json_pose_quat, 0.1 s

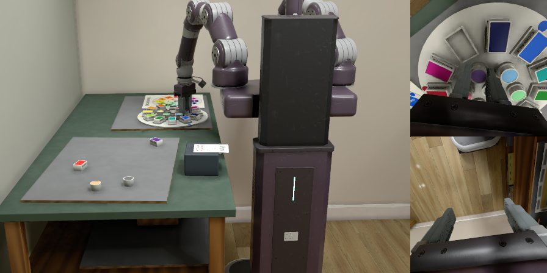R 412 -35 77, 0 0 -100, 0 100 0, 94. L 471 346 41, 1 1 -100, -76 65 0, 30. Base. Camera -1643 347 637, 95 -4 -32, -4 -100 0
{"right": {"position": [0.412, -0.035, 0.077], "rotation": [0.001, 0.000, -1.000, 0.001], "gripper": 0.094}, "left": {"position": [0.471, 0.346, 0.041], "rotation": [0.006, -0.421, 0.907, 0.000], "gripper": 0.030}, "base": [0.000, 0.000, 0.000]}

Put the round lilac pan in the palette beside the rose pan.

{"left": {"position": [0.471, 0.345, 0.040], "gripper": 0.045}}
